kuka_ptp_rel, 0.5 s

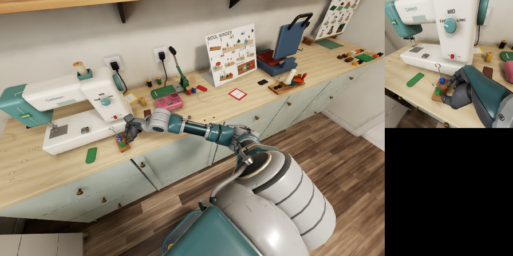R joints 25 41 -36 113 36 -53 71, 552 -57 64, 12 66 -74, 98 -18 1, 14, tips 15 27 124, 15 68 125, 7 43 74, -10 40 66, -21 39 60. Torso joints 681. Base. Camera 108 -53 574, 45 -40 -80, -66 -75 0

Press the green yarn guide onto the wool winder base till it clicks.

PTP_REL {A1 0.64, A2 -4.20, A3 -3.22, A4 -5.05, A5 -0.61, A6 3.15, A7 -3.70}
GRIP(9.0)
SET_thumb({thumb_x 0.1, thumb_y 4.0, thumb_z 0.0})
SET_index({index_x 0.1, index_y -3.8, index_z 0.1})
